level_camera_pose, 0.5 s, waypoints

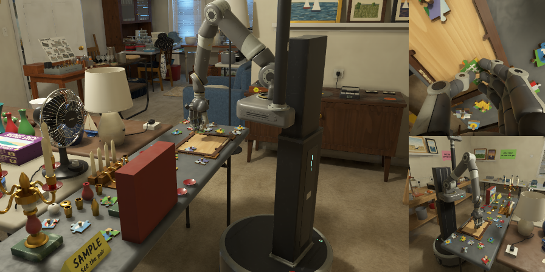R -35 642 1928, 0 100 0, -61 0 79, 8, tips 0 -15 176, 30 13 178, 0 16 178, -30 13 178. Base. Camera 722, -1 34 94, 100 2 0
R491661732500600500439500579008t500500500i500500500m500500500r500500500 B500500500

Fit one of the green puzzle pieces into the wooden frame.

R521663732501600500459500591000t500502499m500496498r500501500
